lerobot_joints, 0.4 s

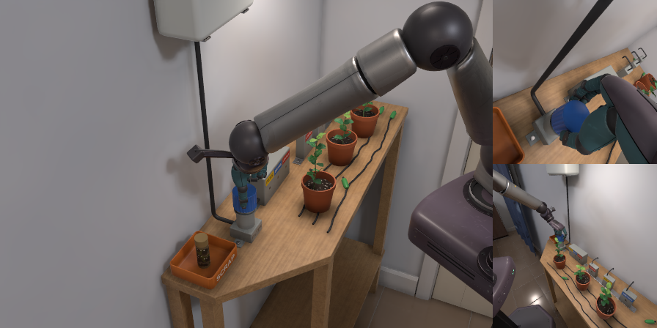R joints -76 40 -23 90 -27 55 106, 408 388 117, -1 2 -100, 86 -51 -1, 43, tips 16 18 124, 23 76 125, 6 77 125, -10 43 56, -22 42 51. Torso joints 688. Camera -359 847 851, 69 -42 -59, -55 -84 -4
{"j1.pos": -76.2, "j2.pos": 39.7, "j3.pos": -22.6, "j4.pos": 89.9, "j5.pos": -27.3, "j6.pos": 54.7, "j7.pos": 105.9, "grip.pos": 45, "thumb_x.pos": 15.6, "thumb_y.pos": 18.5, "thumb_z.pos": 124.2, "index_x.pos": 23.4, "index_y.pos": 76.2, "index_z.pos": 125.2, "middle_x.pos": 5.7, "middle_y.pos": 77.3, "middle_z.pos": 125.0, "ring_x.pos": -9.9, "ring_y.pos": 43.1, "ring_z.pos": 55.8, "little_x.pos": -21.8, "little_y.pos": 41.7, "little_z.pos": 50.5, "t1.pos": 687.9}

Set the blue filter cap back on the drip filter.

{"j1.pos": -76.3, "j2.pos": 41.6, "j3.pos": -23.0, "j4.pos": 87.1, "j5.pos": -24.7, "j6.pos": 59.3, "j7.pos": 109.2, "grip.pos": 50, "thumb_x.pos": 15.6, "thumb_y.pos": 15.3, "thumb_z.pos": 124.3, "index_x.pos": 22.9, "index_y.pos": 79.8, "index_z.pos": 125.4, "middle_x.pos": 5.8, "middle_y.pos": 81.0, "middle_z.pos": 125.2, "ring_x.pos": -10.3, "ring_y.pos": 42.6, "ring_z.pos": 55.9, "little_x.pos": -21.2, "little_y.pos": 41.1, "little_z.pos": 51.0, "t1.pos": 687.9}
